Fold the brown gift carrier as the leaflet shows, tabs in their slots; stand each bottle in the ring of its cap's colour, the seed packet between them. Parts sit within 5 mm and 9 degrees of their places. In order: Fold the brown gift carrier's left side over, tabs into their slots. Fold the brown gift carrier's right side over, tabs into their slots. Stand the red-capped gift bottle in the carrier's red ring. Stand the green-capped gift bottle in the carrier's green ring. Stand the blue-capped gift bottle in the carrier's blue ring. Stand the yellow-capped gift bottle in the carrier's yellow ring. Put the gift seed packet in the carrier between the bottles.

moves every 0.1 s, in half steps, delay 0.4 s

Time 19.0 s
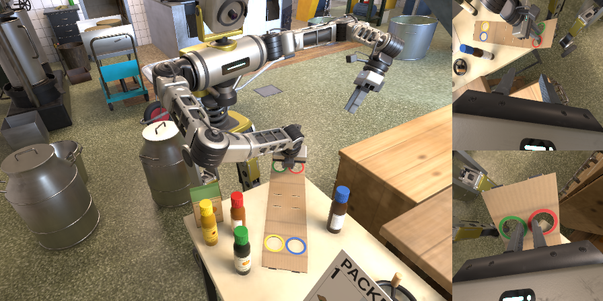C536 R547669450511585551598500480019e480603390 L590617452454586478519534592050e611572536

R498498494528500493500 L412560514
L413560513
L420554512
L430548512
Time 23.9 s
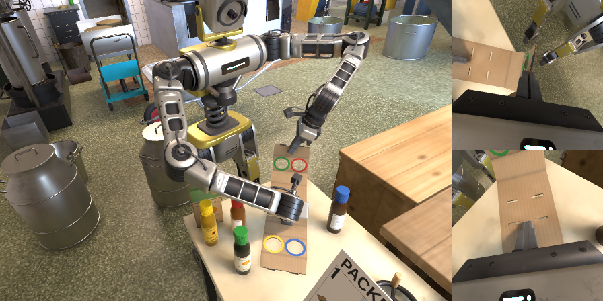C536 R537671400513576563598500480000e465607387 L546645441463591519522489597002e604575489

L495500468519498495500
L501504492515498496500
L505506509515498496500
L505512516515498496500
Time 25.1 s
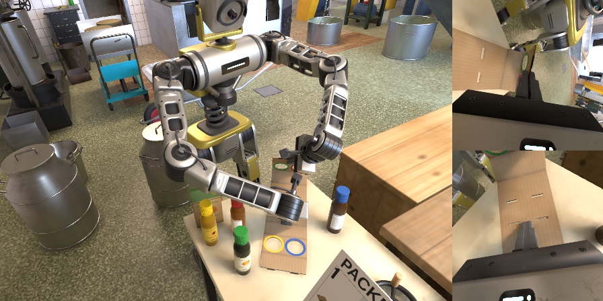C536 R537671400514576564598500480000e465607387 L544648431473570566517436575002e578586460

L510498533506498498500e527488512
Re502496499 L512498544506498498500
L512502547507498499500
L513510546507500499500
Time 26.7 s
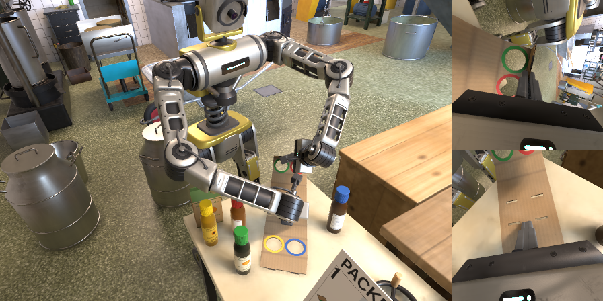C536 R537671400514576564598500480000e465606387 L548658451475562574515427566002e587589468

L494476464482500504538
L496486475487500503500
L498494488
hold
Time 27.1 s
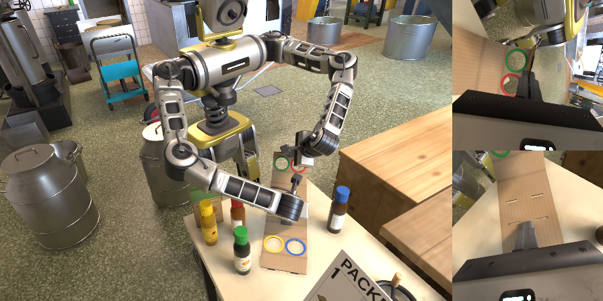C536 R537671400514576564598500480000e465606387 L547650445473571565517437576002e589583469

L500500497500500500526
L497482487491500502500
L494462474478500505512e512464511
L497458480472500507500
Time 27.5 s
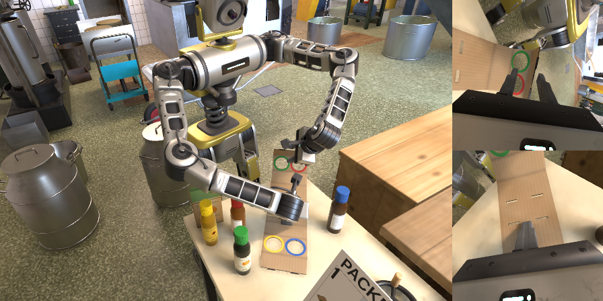C536 R537671400514576564598500480000e465606387 L546648441472574561517441579040e590581469

L499464493472500507506
L504472512466498509500
L508476527460498511500
L507482525471500508500
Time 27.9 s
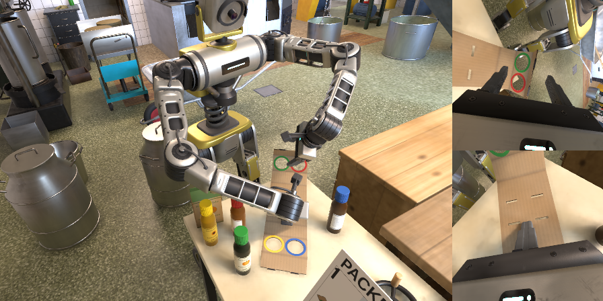C536 R537671400514576564598500480000e465606387 L545641438470581550519453586079e592575472

L503492510487500503500
hold
hold
L500500500
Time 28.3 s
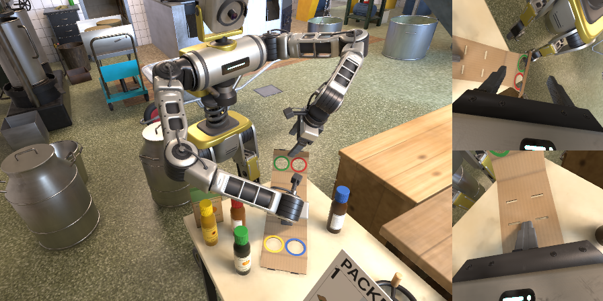C536 R537671400513576563598500480000e465606387 L546636442465589528521478595085e603571486

hold
L500502500498502501506
L508506517482502504500
L514510537463500509510
L516510549456500512500
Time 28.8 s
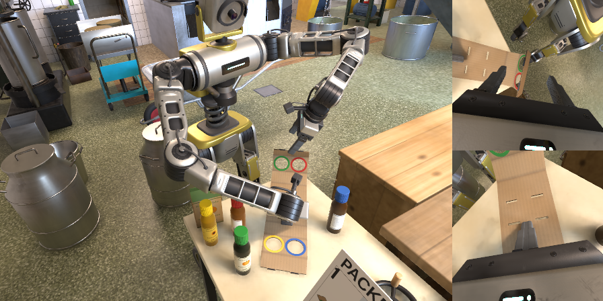C536 R537671400514576564598500480000e465606387 L546636442464589527520479596085e603570487

L516510549455502510500
L511516540461502508500
L508524529471500508500
L506534521475500507500e502520567
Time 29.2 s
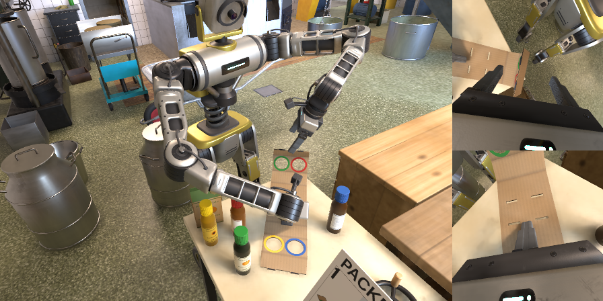C536 R537671400514576564598500480000e465606387 L548637448461591510522498598096e610572504

L504544515475500507503
L501542504478500505500
L499534493482500504500
L497532477485500504500
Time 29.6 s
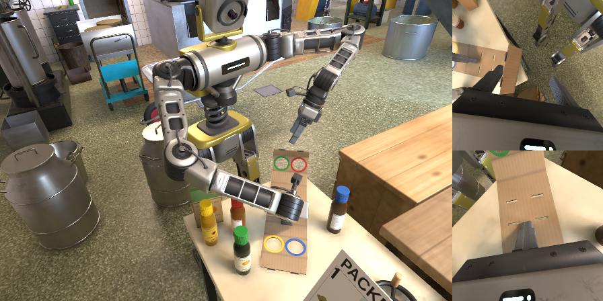C536 R537671400514576564598500480000e465606387 L550641456455588485521527594096e613578525

L493534465485500504500
L488532446475500507500
L484528428463500509500
L485526430465500507500
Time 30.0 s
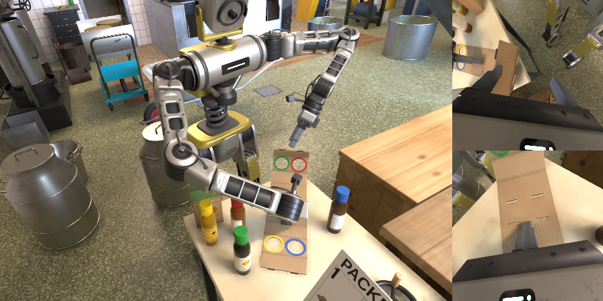C536 R537671400514576564598500480000e465606387 L550650456452583471520542588099e612583530

L487526442474498506500
L490518452481498505500
L492508461488500504497
L494502464500500500497
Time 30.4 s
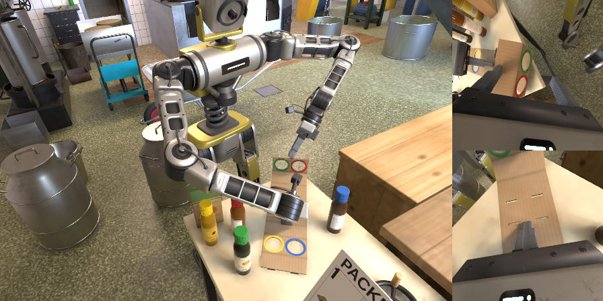C536 R537671400514576564598500480000e465606387 L547656443448572455518561577099e612591524

L494502467513500497497
L495506468529500492500e494480431
L495510471543500489497e488472415
L495516471543500489500e481480415
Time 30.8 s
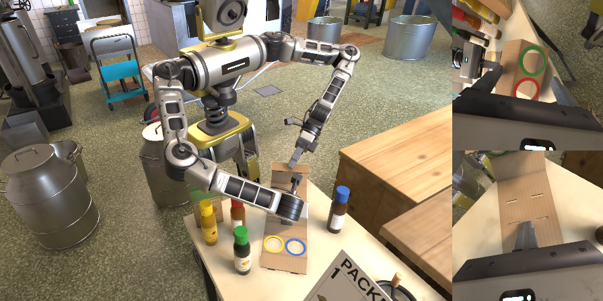C536 R537671400514576564598500480000e465606387 L545659434446564446516571569096e611595517

L495522471538500490497e475490420
L494526474541500490500
L496528475545500490497
L495522478551500487500
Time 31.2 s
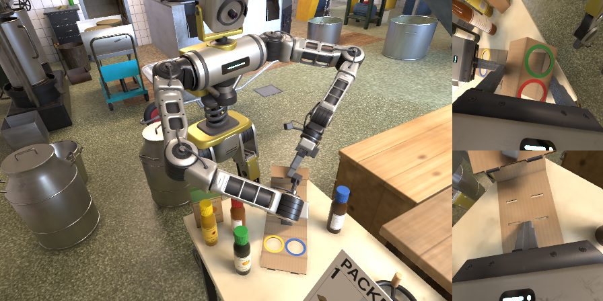C536 R537671400514576564598500480000e465606387 L544661427450578463519551584091e608591500

L498514481557500485497
L497508487543500489500
L498502491519500495497
L501502502497500500500
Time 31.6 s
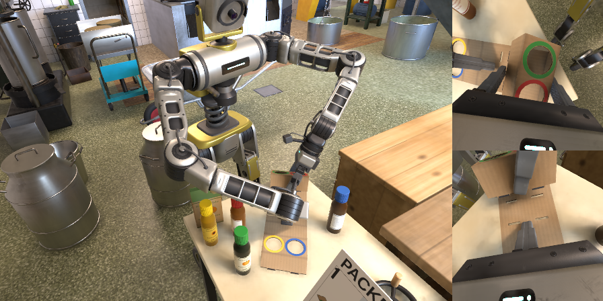C536 R537671400514576563598500480000e465606387 L542666422456590492522519596086e599590481

L503504508482500504497
L503502510478500505500
L503504510482500504497
L502502506490500503500
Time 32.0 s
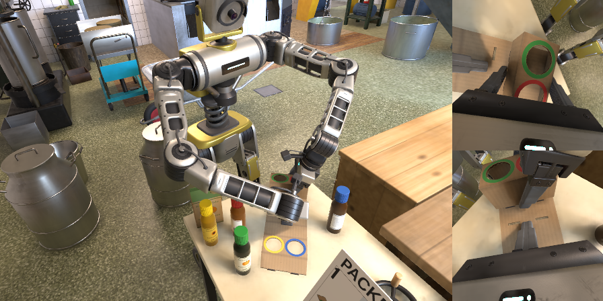C536 R537671400514576563598500480000e465606387 L542668421462591516523492597082e592591473

L501502502497500502497
hold
L502502499500500500497
hold
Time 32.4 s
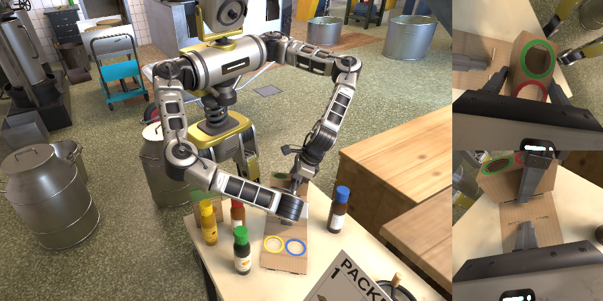C536 R537671400514576563598500479000e465606387 L542668423460591503522506597077e598591479

L502502499500500500497
hold
L502502499500500500497
hold
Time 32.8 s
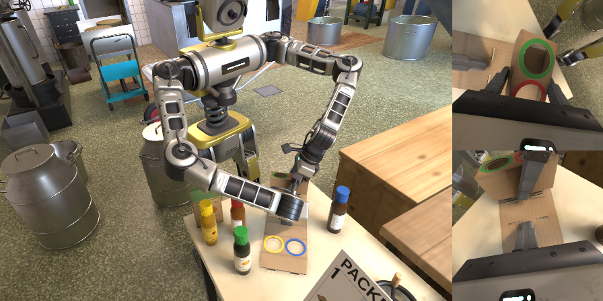C536 R537671400514576563598500479000e465606387 L543668423459591502522508597073e598591480

L500502497500500500497
hold
L499500496498500501497
hold
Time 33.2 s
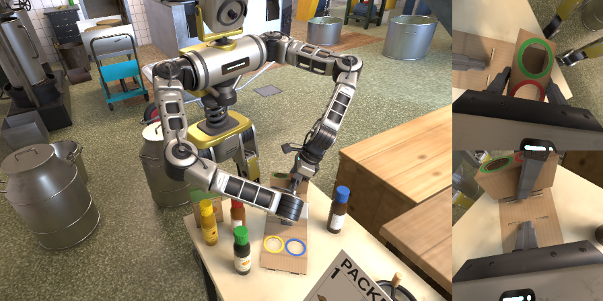C536 R537671400514576563598500479000e465606387 L543668423459591503522507597068e598591480

L501500494498500501497
hold
L499500493497500500497
hold
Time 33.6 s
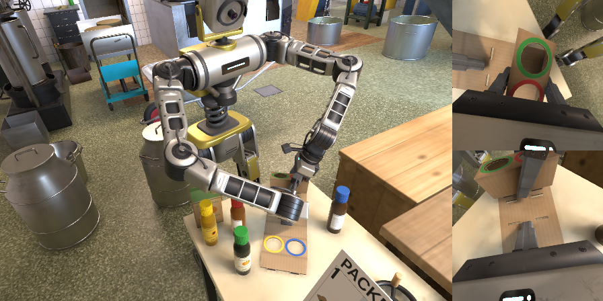C536 R537671400514576563598500479000e465606387 L543668423459591503522507597065e598591480

L499500493498500501497
L499500493498500501497
L499500493497500500497
L499500493497500500497
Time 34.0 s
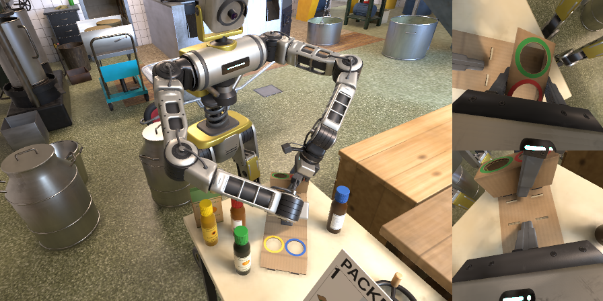C536 R537671400514576563598500479000e465606387 L543668424459591503522507597062e598591480

L499500493497500500497
L499500493497500500497
L499500493497500500497
L499500493497500500522
L499498496
L501496502497500500530
L502488509497500502500
L504476512497500502500
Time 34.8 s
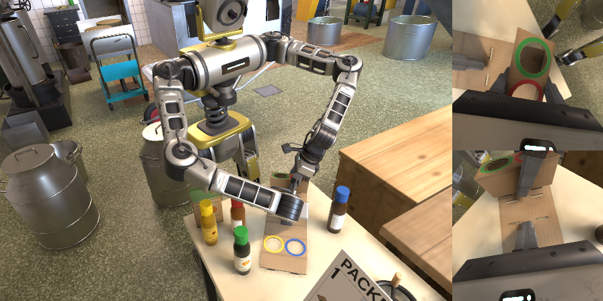C536 R537671400514576563598500479000e465606387 L543668424459591503523506597062e598591480

L506458513496500501500
L505442516496500501500
L505434519494500502500e523454533
L504434525494500502495e524454537
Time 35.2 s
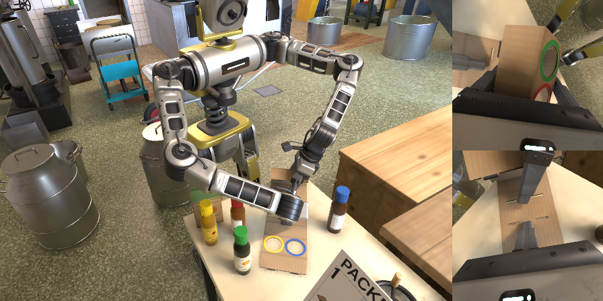C536 R537671400514576563598500479000e465606387 L543666424458591501523509597100e600589482

L507440535491500502500
L512448544487500503495
L513456546485500504500
L510466541488500504500
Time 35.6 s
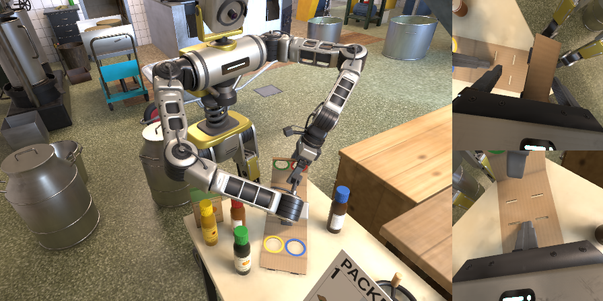C536 R537671400514576563598500479000e465606387 L544653428458591497522514596100e605580489

L506480526494502502500
L503492510498502501500
L501498502
hold
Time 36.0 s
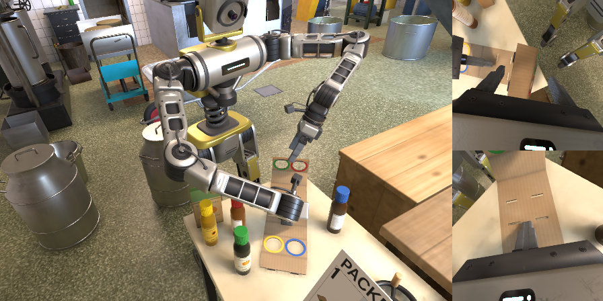C536 R537671400514576563598500479000e465606387 L546642438456589487522524595090e610576504

hold
L504518512485500504504
L509534524471502508505
L508536519471502508500
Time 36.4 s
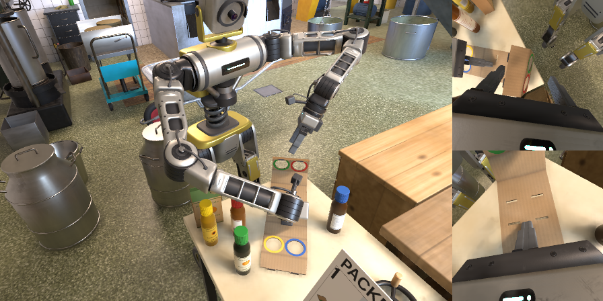C536 R537671400514576563598500479000e465606387 L547640441455588486522526594090e611576506

L501534504475500507500
L497540490478500505500
L497544480478500505500
L495542468475500507500
